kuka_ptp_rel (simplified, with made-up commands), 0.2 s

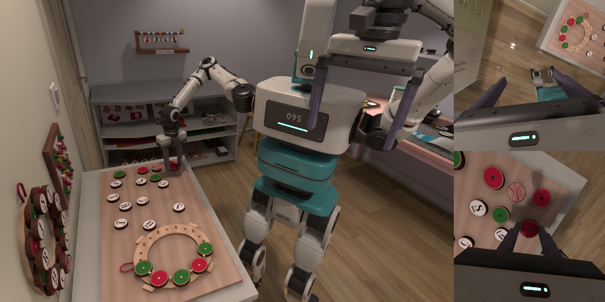R joints 69 121 -99 123 84 -61 108, 178 -522 63, 0 0 -100, -97 26 0, 52. L joints 160 24 -130 74 -32 107 -144, 395 195 536, 0 0 -100, 0 -100 0, 128. Torso joints 396. Base. Camera 905 262 745, -72 -49 -49, -57 82 4

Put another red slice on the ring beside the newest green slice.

R: PTP_REL {A1 2.25, A2 -3.81, A3 3.36, A4 1.48, A5 0.07, A6 -5.23, A7 7.22}
R: GRIP(41.7)
L: PTP_REL {A1 0.00, A2 -0.04, A3 0.01, A4 -0.06, A5 0.01, A6 0.03, A7 0.00}
